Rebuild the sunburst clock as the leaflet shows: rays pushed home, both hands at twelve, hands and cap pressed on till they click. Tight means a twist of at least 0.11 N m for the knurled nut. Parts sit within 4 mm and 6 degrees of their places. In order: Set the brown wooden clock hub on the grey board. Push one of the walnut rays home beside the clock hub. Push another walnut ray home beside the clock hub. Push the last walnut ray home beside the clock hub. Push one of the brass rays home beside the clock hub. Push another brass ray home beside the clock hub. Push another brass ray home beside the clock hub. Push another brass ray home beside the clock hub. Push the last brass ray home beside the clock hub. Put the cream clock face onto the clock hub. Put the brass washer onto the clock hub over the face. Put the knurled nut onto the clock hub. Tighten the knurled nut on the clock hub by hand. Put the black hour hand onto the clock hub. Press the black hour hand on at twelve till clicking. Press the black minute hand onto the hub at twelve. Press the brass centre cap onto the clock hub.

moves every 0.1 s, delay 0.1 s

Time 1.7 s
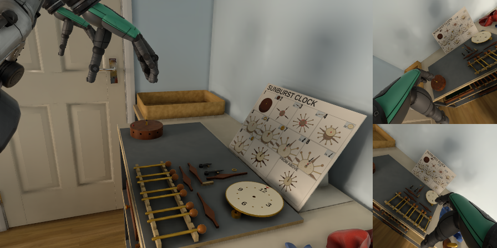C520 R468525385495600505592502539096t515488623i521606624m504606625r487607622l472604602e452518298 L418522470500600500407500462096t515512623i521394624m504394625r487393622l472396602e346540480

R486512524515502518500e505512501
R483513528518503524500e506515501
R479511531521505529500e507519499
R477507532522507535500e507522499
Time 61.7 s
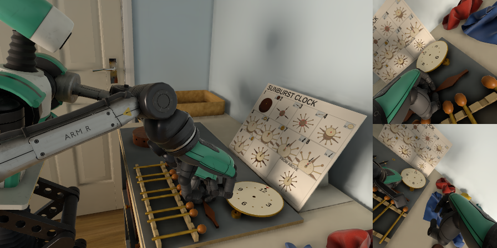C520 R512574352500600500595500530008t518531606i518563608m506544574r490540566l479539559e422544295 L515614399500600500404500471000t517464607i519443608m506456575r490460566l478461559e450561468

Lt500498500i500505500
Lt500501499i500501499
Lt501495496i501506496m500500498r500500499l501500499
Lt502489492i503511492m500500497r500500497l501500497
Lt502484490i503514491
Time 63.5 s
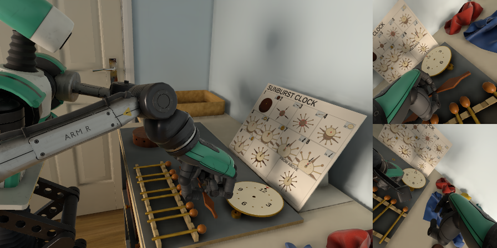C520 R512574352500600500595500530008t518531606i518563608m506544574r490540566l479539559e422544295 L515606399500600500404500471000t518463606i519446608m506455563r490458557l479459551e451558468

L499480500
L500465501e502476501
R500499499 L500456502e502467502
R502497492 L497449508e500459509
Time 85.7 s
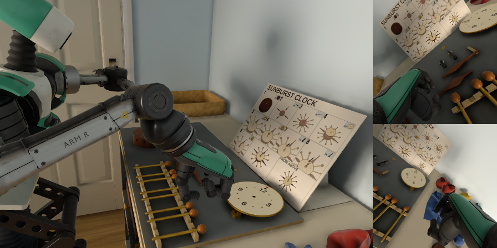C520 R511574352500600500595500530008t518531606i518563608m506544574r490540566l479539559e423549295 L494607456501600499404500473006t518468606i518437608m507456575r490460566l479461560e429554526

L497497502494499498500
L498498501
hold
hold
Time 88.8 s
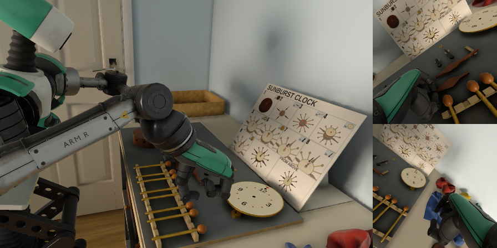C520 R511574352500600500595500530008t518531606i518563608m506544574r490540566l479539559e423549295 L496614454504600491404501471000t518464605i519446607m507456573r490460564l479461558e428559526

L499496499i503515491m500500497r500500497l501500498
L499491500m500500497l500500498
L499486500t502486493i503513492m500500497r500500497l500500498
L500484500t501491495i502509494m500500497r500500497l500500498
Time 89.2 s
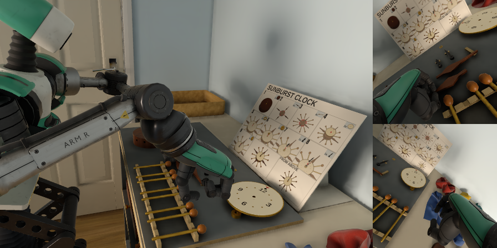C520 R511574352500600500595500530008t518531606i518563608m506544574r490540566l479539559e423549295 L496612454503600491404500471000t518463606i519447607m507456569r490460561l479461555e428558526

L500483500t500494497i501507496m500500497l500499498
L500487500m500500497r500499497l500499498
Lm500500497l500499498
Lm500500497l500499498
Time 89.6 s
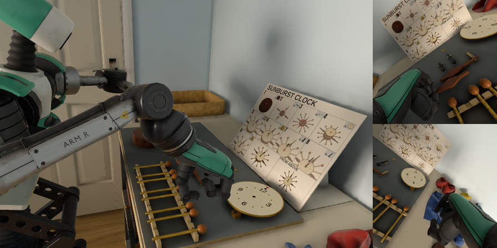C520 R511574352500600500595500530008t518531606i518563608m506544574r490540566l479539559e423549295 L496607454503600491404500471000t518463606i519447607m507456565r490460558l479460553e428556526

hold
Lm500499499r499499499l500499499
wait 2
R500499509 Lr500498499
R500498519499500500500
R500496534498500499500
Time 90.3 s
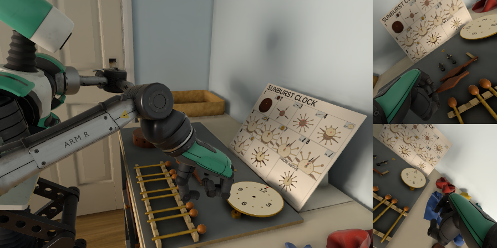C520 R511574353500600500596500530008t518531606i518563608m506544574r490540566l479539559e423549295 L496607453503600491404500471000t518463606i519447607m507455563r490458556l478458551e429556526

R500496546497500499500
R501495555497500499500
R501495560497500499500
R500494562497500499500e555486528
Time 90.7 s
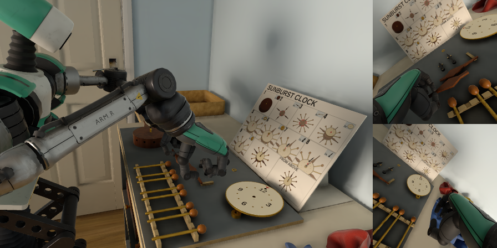C520 R512572373501600496595500530008t518531606i518563608m506544574r490540566l479539559e442545301 L496607454503600491404500471000t518463606i519447607m507455563r490457555l478458551e429556526

R500494562497500498500e553484535
R500493561496500498500
R500495562496500499500
R500494562497500499500
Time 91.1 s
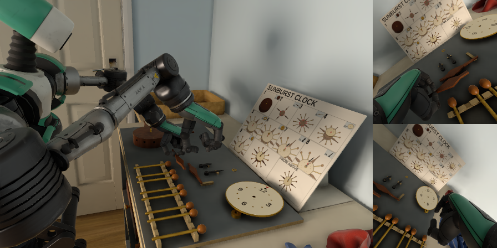C520 R513571394502600492596500530008t518531606i518563608m506544574r490540566l479539559e459540312 L496607453503600491404500471000t518463606i519447607m507455563r490457555l478458551e429556526

R500494562497500498500
R499494562497500498500e531483559
R500495562497500498500e525484561
R500494562497500498500e519486563
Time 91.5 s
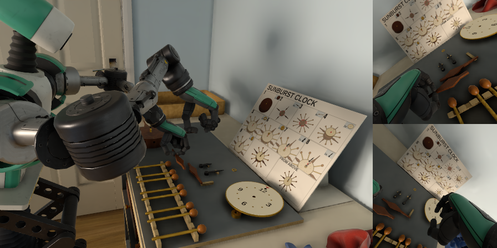C520 R513568423504599486596500529008t518531606i518563608m506544574r490540566l479539559e478532341 L496607453503600491404500471000t518463606i519447607m507455563r490457555l478458551e428556526

R500495562497500498500e513488563
R500494561497500498500
R500494561497499498500 L500498500
R500494561497499498500 L500490500
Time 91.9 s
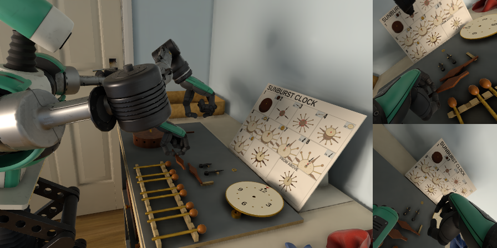C520 R514566445505598482596500529008t518531606i518563608m506544574r490540566l479539559e482529361 L496607454503600491404500471000t518463606i519447607m507455563r490457555l478458551e428556526

R500495561497500498500 L500480500e501488501
R500495556498500498500e485496560 L499465500
R500495548498499498500e482497551 L497456501500499500500
R500496534e484496537 L492459503500492500500t501492496
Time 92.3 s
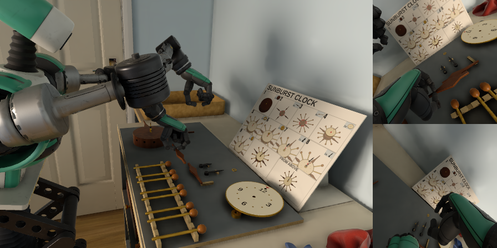C520 R515564471507597476596500529008t518531606i518563608m506544574r490540566l479539559e477527393 L496597454503600491404500471000t518463606i519447607m507455563r490457555l478458551e429550527

R500497522500500499500e488499524 L486469506501484500500t501493496
R501498510 L482483508501476500500t501492496
L481491509501470499500t501490495i502509495
L480496509501468499500t501489494i502510494e511484488
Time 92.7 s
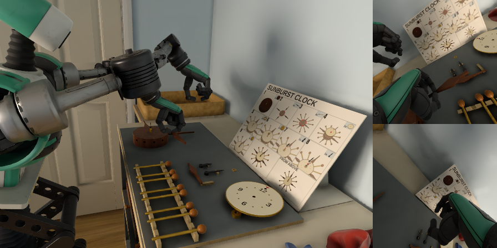C520 R514563480507597475596500529008t518531606i518563608m506544574r490540566l479539559e474527400 L491586456505600492412501453000t518463606i519447607m507455563r490457555l478458551e429545526

L478498510502467499500t502487493i503512492e509471488
L477498511502467499500t502486492i503513491e507466487
L476498511502467500500t502484491i503515490e505465486
L477499512502467500500e503466486
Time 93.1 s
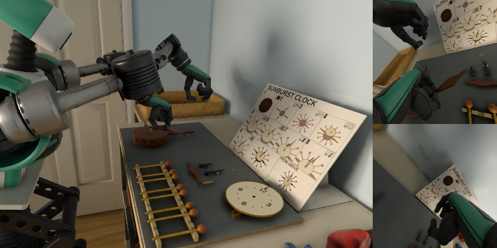C520 R515563480508597476596500529008t518531606i518563608m506544574r490540566l479539559e474527400 L483585461510599497441503419000t518463606i519447607m507455563r490457555l478458551e433536522

Re500499500 L477499512502467501500e501465484
L478499512502468501500e499467484
L478499512502468501500e497467483
L479499511502469501500e495469485
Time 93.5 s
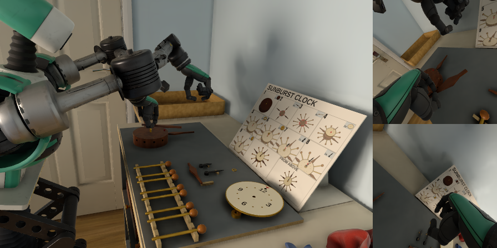C520 R515563480508597476596500529008t518531606i518563608m506544574r490540566l479539559e474527400 L472585467509599504488506401000t518463606i519447608m507455563r490457555l478458551e432520514

L480499510501471501500e492466483
L485500507501478501500e488459476
L491499505500486500500e485457472
L496499503500493500500e489473481
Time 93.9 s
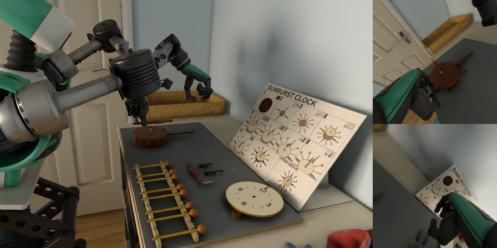C520 R515563480508597476596500529008t518531606i518563608m506544574r490540566l479539559e474527400 L466585471507599509521507403000t518463606i519447608m507455563r490457555l478458551e429508509

L498498501
L499500500500499501500t501486492i503513491
R500500500 Lt501491494i502509494m500500499
L500500500t500494496i501507496
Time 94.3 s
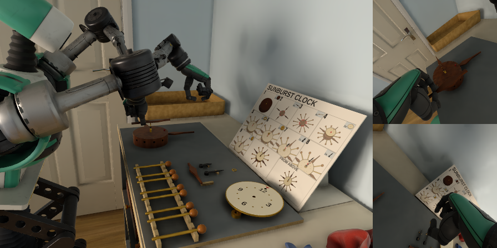C520 R515563480508597476596500529008t518531606i518563608m506544574r490540566l479539559e474527400 L465584472506599509528507404000t518463606i519447608m507455563r490457555l478458551e426501504

B495504500
B485510500
B475518500
B467524500
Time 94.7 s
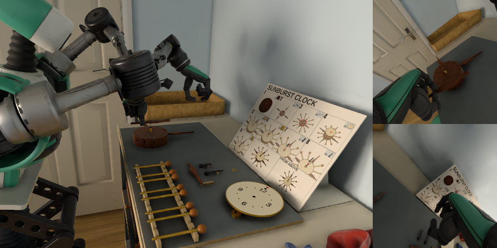C520 R512564480507597476596500529008t518531606i518563608m506544574r490540566l479539559e468527402 L461585473505599509528508404000t518464606i519447608m507455562r490457555l478458551e420502506

B460529500
B456531500
B456532500
B459530500
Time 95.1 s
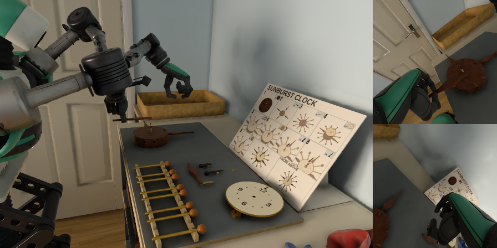C520 R494563486508597476596500529008t518531606i518563608m506544574r490540566l479539559e453527407 L444584478506599509528507404000t518464606i519447608m507455562r490457555l478458551e406501511

B464526500
B472520500
B482513500
hold
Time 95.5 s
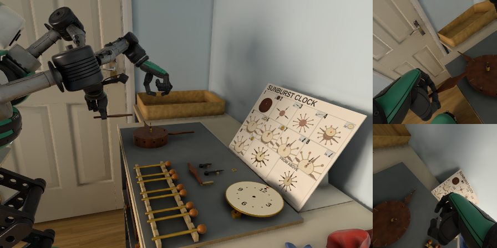C520 R476563492508597476596499529008t518531606i518563608m506544574r490540566l479539559e436527412 L426584484506599509528507404000t518464606i519447608m507455562r490457555l478458551e388501516

hold
hold
hold
hold
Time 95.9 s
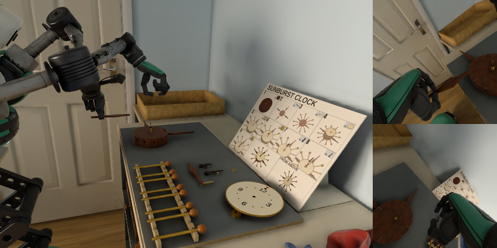C520 R475563493508597476596500529008t518531606i518563608m506544574r490540566l479539559e434527413 L425585485505599509528507404000t518464606i519447608m507455562r490457555l478458551e386502517

hold
hold
hold
L500506500e501498496
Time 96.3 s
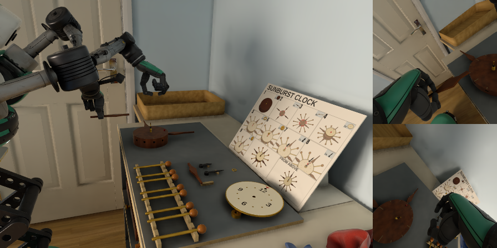C520 R475563493508597476596500529008t518531606i518563608m506544574r490540566l479539559e434527413 L424584485506599509528507404000t518464606i519447608m507455562r490457555l478458551e386501517

L498513501e501495490
L498521501e502491483
L498526502e503490477
L498528502t501491496i502508495m500500501e504490473
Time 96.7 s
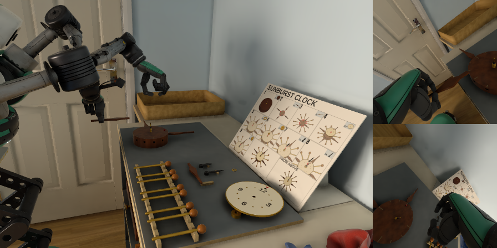C520 R475563493508597476596500529008t518531606i518563608m506544574r490540566l479539559e434527413 L424589485506599509528507404000t518464606i519447608m507455562r490457555l478458551e387500513

L497528502t501489495i502509494e504492471
L497528502t501488493i502511492e505495469
L498527503t502486492i501512492e506497470
L498521502t502485491i502514490e506499476
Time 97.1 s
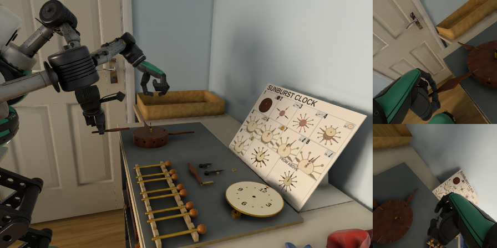C520 R475563493508597476596500529008t518531606i518563608m506544574r490540566l479539559e434527413 L423601486506599509528508404000t517463606i520447607m507455563r490457555l478458551e388497502

L499514501e504500483
L499507500e502501491
Lt502489494i502511493m500500499e500500497
Lt501494497i501507496
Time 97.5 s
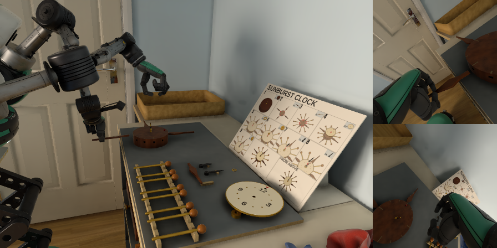C520 R475563493508597476596500529008t518531606i518563608m506544574r490540566l479539559e434527413 L423608487506599509528508404000t517463606i519447607m507455563r490457555l478458551e390497494

Li501506496
L499500500
hold
L500500500
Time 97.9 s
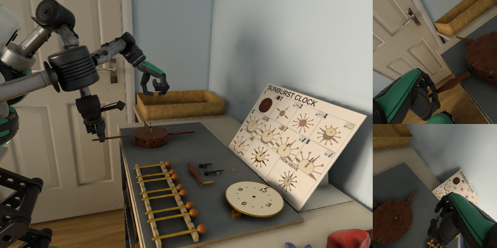C520 R475563493508597476596500529008t518531606i518563608m506544574r490540566l479539559e434527413 L423608487506599509528507404000t517463606i519447607m507455562r490457555l478458551e390497494

hold
hold
L500500500502499502500
L501501500504497503500e508508500
L502502500506496505500e513514501
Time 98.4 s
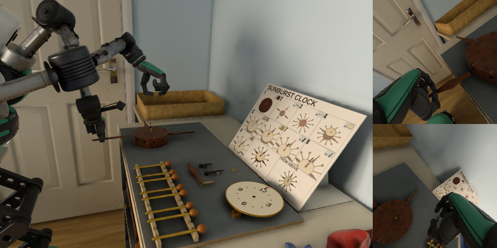C520 R475563493508597476596500529008t518531606i518563608m506544574r490540566l479539559e434527413 L423608487505599510528509404000t517463606i519447607m507455562r490457555l478458551e391497493

L503502501507495507500e516518501
L503502501507495506500
L502501501505496504500e511515500
L503501501503498502500
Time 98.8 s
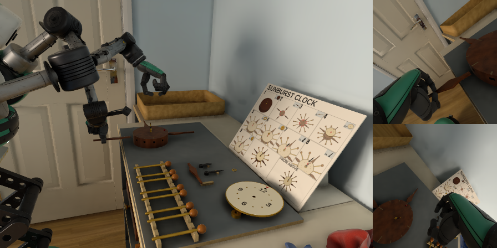C520 R475563493508597476596500529008t518531606i518563608m506544574r490540566l479539559e434527413 L424609488495598520534521408000t517463606i519447607m507455562r490457555l478458551e397504493

L505500502501499501500e505509508
L504500502
hold
L500500500
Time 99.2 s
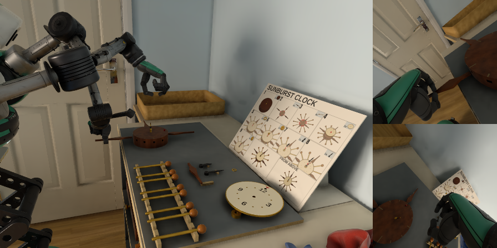C520 R475563493508597476596500529008t518531606i518563608m506544574r490540566l479539559e434527413 L425609488493597522535523409000t517463606i519447607m507455562r490457555l478458551e398507495

hold
hold
L501499499506500502500
L501498499510499504500
L503499499509499503500
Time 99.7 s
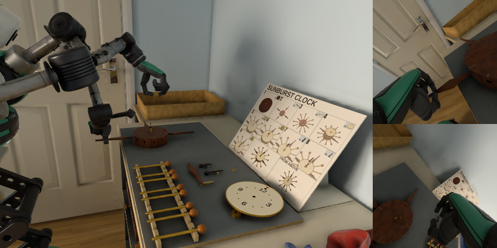C520 R475563493508597476596500529008t518531606i518563608m506544574r490540566l479539559e434527413 L425609488492596527534528410000t517463606i519447607m507455562r490457555l478458551e400508492

L504499501e505508500
L505500503e504508508
L505500503e503507510
L504500502t503492495i502508495m500500501
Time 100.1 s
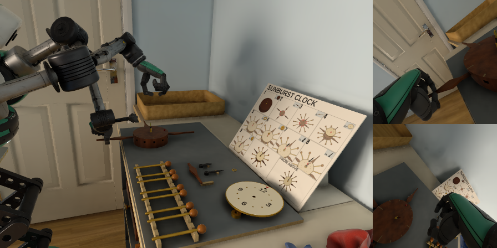C520 R475563493508597476596500529008t518531606i518563608m506544574r490540566l479539559e434527413 L426609489490594532535533412000t517463606i519447607m507455562r490457555l478458551e401511492

Lt503493496i501507496
Lt503492496i500508496
Lt502489494i498509494
Lt502491495i500507496m500500499
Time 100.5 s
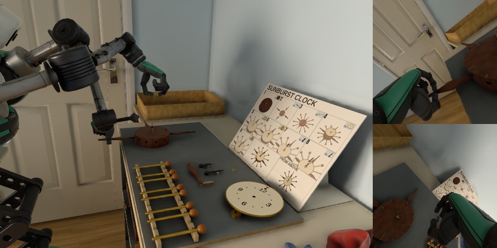C520 R475563493508597476596500529008t518531606i518563608m506544574r490540566l479539559e434527413 L427609489490594532535533412000t517463606i520448607m507455563r490457555l478458551e402512493

Lt503493496i501505497
hold
hold
hold
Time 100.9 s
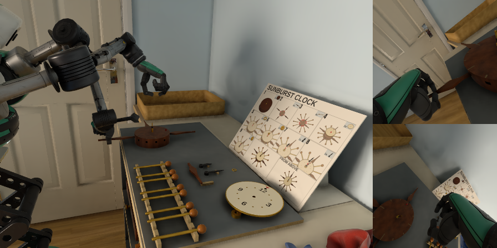C520 R475563493508597476596500529008t518531606i518563608m506544574r490540566l479539559e434527413 L428609489490594532534533412000t517464606i520447607m507455562r490457555l478458551e402512493

L499500500
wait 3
L498499496500498501500e499497494
L497499494500497501500e500498490
L498499494e499497493
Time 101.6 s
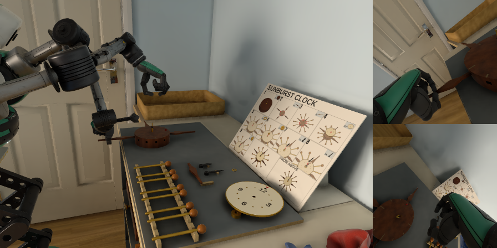C520 R475563493508597476596500529008t518531606i518563608m506544574r490540566l479539559e434527413 L427609489489594531535533412000t518464606i520448607m507455562r490457555l478458551e402511493

hold
hold
hold
hold
L499500500
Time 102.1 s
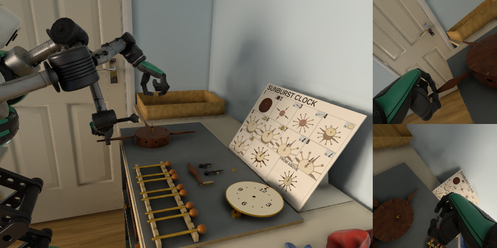C520 R475563493508597476596500529008t518531606i518563608m506544574r490540566l479539559e434527413 L426609488489594531537533413000t518464606i520448607m507455562r490457555l478458551e402511491

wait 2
L500499500502500501500
L500499499504500503500
L499499499507500504500
L499499499508500504500e507512492
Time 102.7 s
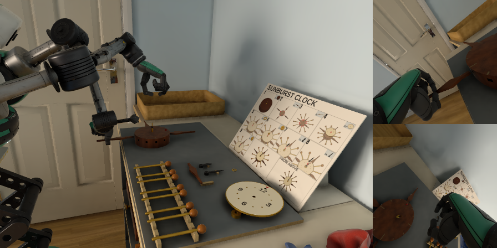C520 R475563493508597476596500529008t518531606i518563608m506544574r490540566l479539559e434527413 L426609488487593534536536414000t518464606i520448607m507455562r490457555l478458551e402512489

L500499500507501503500
L502500500504501502500e504508499
L501500500502500501500
hold
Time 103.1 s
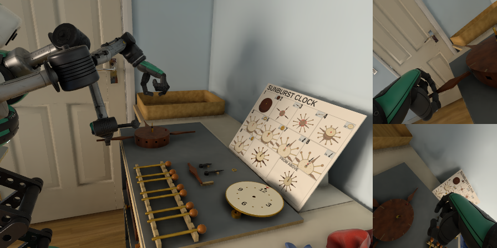C520 R475563493508597476596500529008t518531606i518563608m506544574r490540566l479539559e434527413 L426608488483589542533546418000t518464606i520448607m507455562r490457555l478458551e404516487

hold
hold
hold
L501499500501500500500
L501499501502500500500
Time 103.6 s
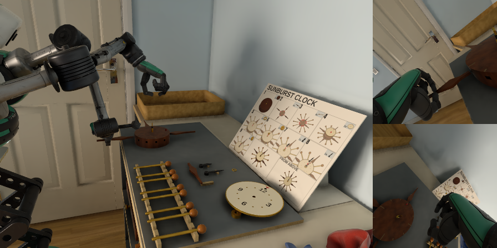C520 R475563493508597476596500529008t518531606i518563608m506544574r490540566l479539559e434527413 L426608488483589543534546418000t518464606i520448607m507455562r490457555l478458551e404516487

L503499501
L504500502t502492495i500505498m500500501e502505506
L505500502e503507508
L505500502t502491495e503507507
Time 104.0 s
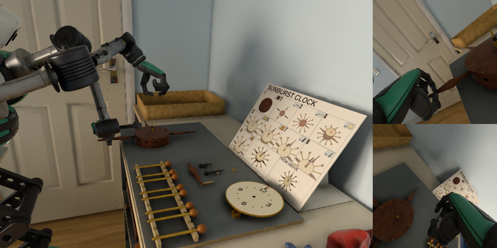C520 R475563493508597476596500529008t518531606i518563608m506544574r490540566l479539559e434527413 L428608488483588544534548419000t518464606i520447607m507455562r490457555l478458551e405517487

L504499501t502489494i501507496e501503505
L502500501t503488492i502509495
Lt503487492
Lt503485491i502511494
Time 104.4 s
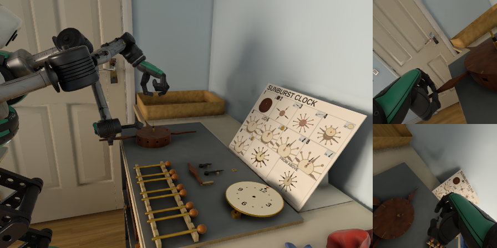C520 R475563493508597476596500529008t518531606i518563608m506544574r490540566l479539559e434527413 L429608489483588544534548419000t518463606i519447607m507455563r490457555l478458551e406519489

Lt504484489i503512492
Lt503483489i503513492
L500500500t503482489i503515491
L498501500e499497495
L496501499e498495492
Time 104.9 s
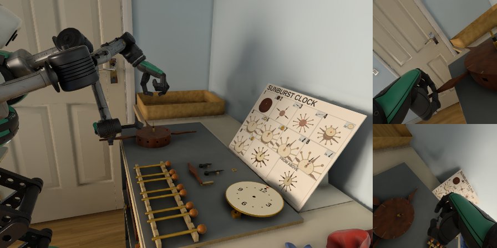C520 R475563493508597476596500529008t518531606i518563608m506544574r490540566l479539559e434527413 L429608489483588544534548419000t518463606i519447608m507455563r490457555l478458551e406519489

L496501499
hold
hold
hold
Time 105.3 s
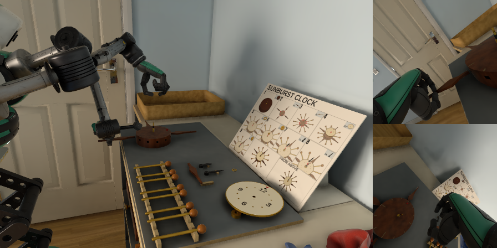C520 R475563493508597476596500529008t518531606i518563608m506544574r490540566l479539559e434527413 L428609488483588544534548419000t518463606i519448608m507455563r490457555l478458551e405518487

hold
L498499499502501500500
L497499498503503501500e500499489
L496499498504505501500
L497499498504505501500
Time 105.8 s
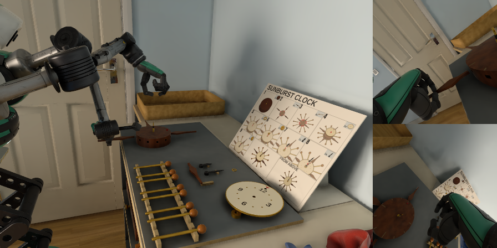C520 R475563493508597476596500529008t518531606i518563608m506544574r490540566l479539559e434526413 L427608488483587547531550419000t518463606i519448608m507455563r490457555l478458551e405517484

L500500500
L504500501501501500500
L504500502e501502504
hold
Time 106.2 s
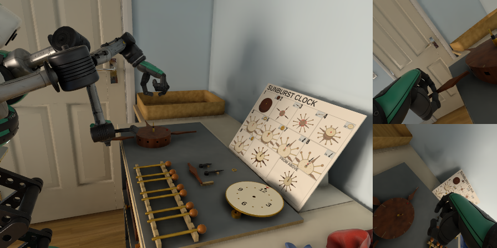C520 R475563493508597476596500529008t518531606i518563608m506544574r490540566l479539559e434527413 L427608488485585550528553420000t518463606i519448608m507455563r490457555l478458551e405518483

hold
hold
hold
L501500500
L501500500501501500500
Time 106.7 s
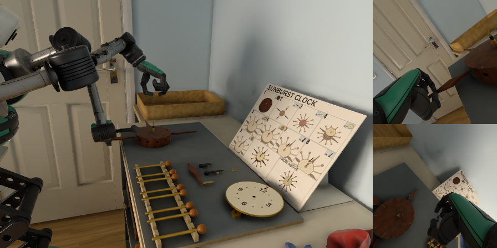C520 R475563493508597476596500529008t518531606i518563608m506544574r490540566l479539559e434526413 L428608489485585550528552420000t518463606i519448608m507455563r490457555l478458551e405518484

L503500501e502505504
L504499502e502505508
L505500502e503507508
L505499502e502505507
